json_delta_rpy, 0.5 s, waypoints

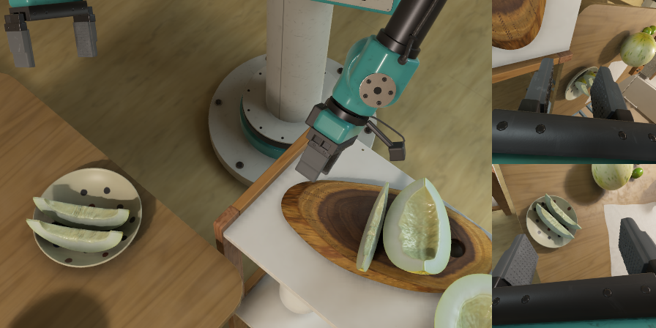R 666 -235 354, 67 26 -70, 71 -49 50, 94. L 641 154 151, 59 -30 -75, 70 -28 66, 45. Camera 1188 205 1123, -47 -14 -87, -26 97 -2

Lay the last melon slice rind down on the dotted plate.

{"right": {"position": {"x": 0.1, "y": -0.1, "z": 0.1}}, "left": {"position": {"x": -57.0, "y": 104.9, "z": -17.6}, "rotation": {"roll": 7.5, "pitch": 10.7, "yaw": 19.7}}}
